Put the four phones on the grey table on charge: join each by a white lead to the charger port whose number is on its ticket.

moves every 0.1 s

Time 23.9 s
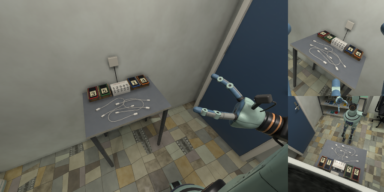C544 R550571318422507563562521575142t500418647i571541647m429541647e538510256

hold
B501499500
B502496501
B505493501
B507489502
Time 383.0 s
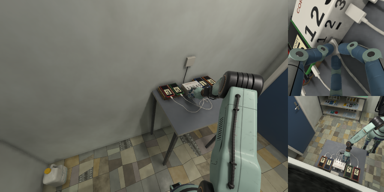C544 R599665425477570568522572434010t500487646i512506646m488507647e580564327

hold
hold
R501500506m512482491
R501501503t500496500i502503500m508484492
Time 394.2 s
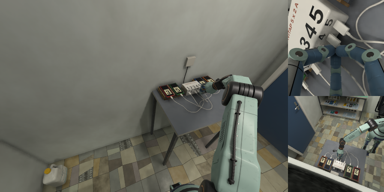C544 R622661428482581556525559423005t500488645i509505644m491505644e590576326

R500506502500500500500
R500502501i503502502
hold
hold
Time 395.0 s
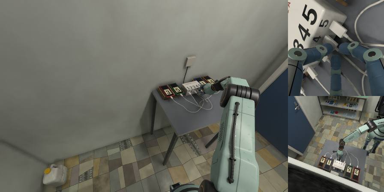C544 R622665429482581556525559423009t500487646i510506645m489506645e590580327

R499503502t500507497i490494495m509495495
Rt500500502i501501502m499501502
R500500501t500505498i494497497m506496497
R500500502t500497502i503502502m496502503
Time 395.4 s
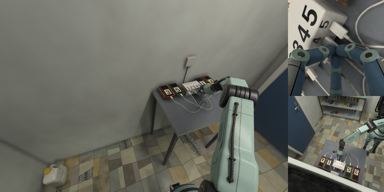C544 R622665430482581556525559423001t500491645i507504645m493504645e590581328

R499500502t500498501i503502502m497502502
R499500503i504502502
R499500503
R499500503
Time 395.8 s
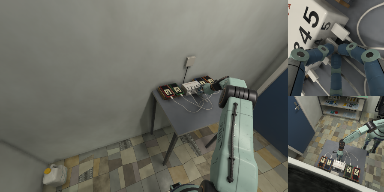C544 R621665431482581556525559423008t500488647i510507646m490507647e590582328

R499499503
R499500504
R498500504i502499500
R498500505i502498500m500498500
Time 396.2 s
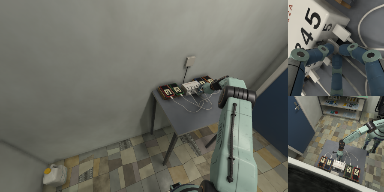C544 R621665432482581556525559423010t500488647i510509647m489509647e590583329

R498500505i502497500m499497499
R498500505m499495499
Ri502495500
R498501505i502494501m500494500
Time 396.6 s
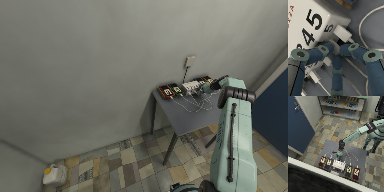C544 R621664432482581556525558423012t500488647i511510646m489510647e590584329

R498501506m500493500
Ri502493500m500492499
Ri502492500
Ri502491499m501491498
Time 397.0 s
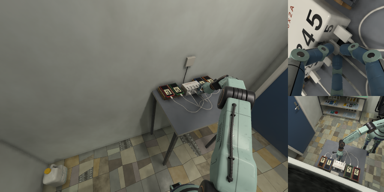C544 R621664433482581555525558423012t500488647i511509647m488510647e590584329

Rm501490499
Ri501491499
Ri501491499m501490498
Ri499493498m502489498
Ri498493498
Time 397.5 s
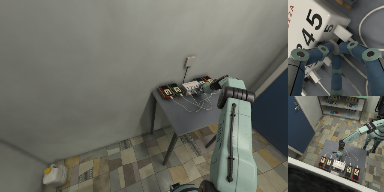C544 R621664433482581555525558423012t500488647i513506647m488509647e590584329

R497501506m502489498
R497500506i497493498m503488497
hold
R498500507i496494497
Ri495494497m503487497
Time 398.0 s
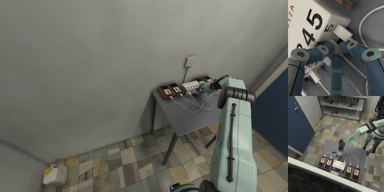C544 R621664433482581555525558423012t500488647i513506648m488508647e590584329

R497501507m503487496
Ri495494497m504487496
Ri494494497m504486496
Rm504486496
Ri494495496m505486495
Ri493495496
R498501505
R498501504m506485495
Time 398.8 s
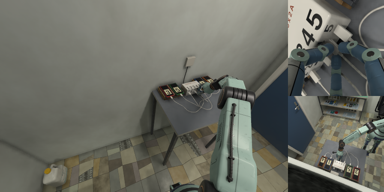C544 R621664432482581555525558423011t500488647i513505647m488507647e590584329

R499500503i492496496
R499500502t500494500i497500497m501489496
Ri497501497
R499499503i498502497m500492496
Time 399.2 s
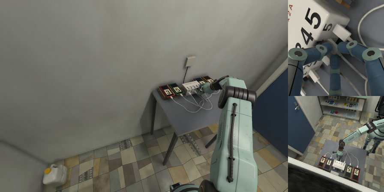C544 R621665432482581555525558423013t500484647i513504646m487505646e590583328

R499499503i498503498m500493496
Ri498503499m500495497
Ri499502499m499497498
R500499499m498508503
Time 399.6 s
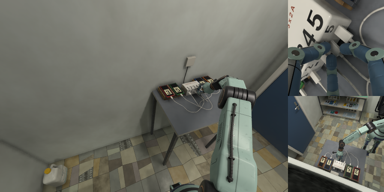C544 R621664432482581556525559423016t500482647i513508645m486498643e590583328

R500498498i500501500m498510504
R501497498i500501501m499510504
R501496497i502500502m499505502
R501495496i502500502m499504501
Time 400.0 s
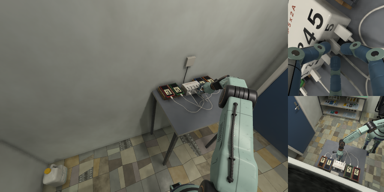C544 R621663431482581556525559423018t500482647i514509645m485508647e590581328

R502495494m499501500
R503495493
R502496495
hold
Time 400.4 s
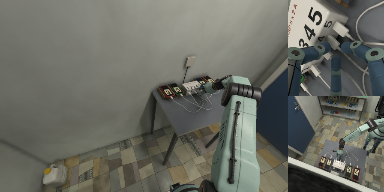C544 R622661429482581556525559423020t500482647i515509647m484509647e590578327

hold
hold
R501496498501501500500t500495500i505502500m496503500
R504491496501503500500
R508483494503506501500i504502500
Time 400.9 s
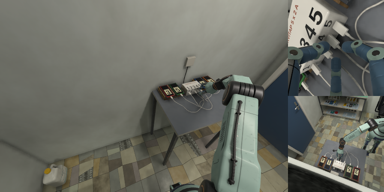C544 R623659428483580557523560423026t500478647i518510647m482511646e590575326

R513478492504509501500m498501500
R521476490506514501500
R527478490508518501500
R531482490510520501500
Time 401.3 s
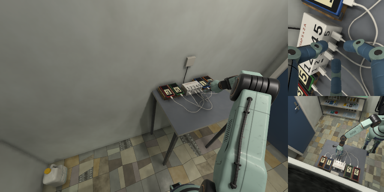C544 R632650424494574567507567426030t500477647i520511647m480512647e589563321

R533485490510521500500
R533487491510521499500
R531488492509520499500
R528490492507518498500
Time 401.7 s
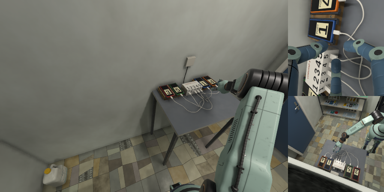C544 R646643420516563576486577438030t500477647i520511647m480512647e590557317

R522491494506514498500
R514494497504510498500
R509496498503506499500
R504498500501503500500
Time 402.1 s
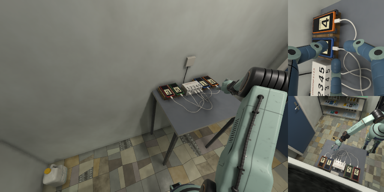C544 R654640418529558576479582446030t500477647i520511647m480512647e589555316

hold
hold
R500500500
hold
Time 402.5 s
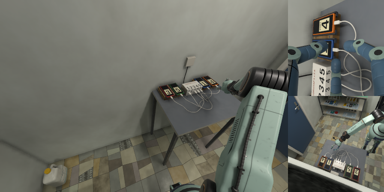C544 R654640418530558576478582447030t500477647i520511647m480512647e589555316

hold
hold
hold
hold
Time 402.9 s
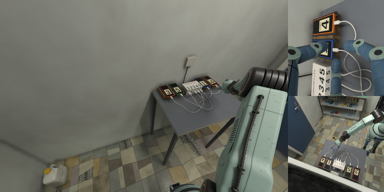C544 R654640418530558576478582447030t500477647i520511647m480512647e589555316

hold
hold
hold
hold
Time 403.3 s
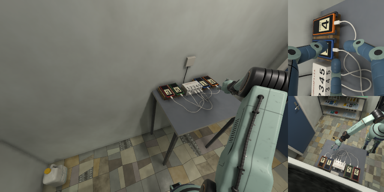C544 R654640418530558576478582447030t500477647i520511647m480512647e589555316

done
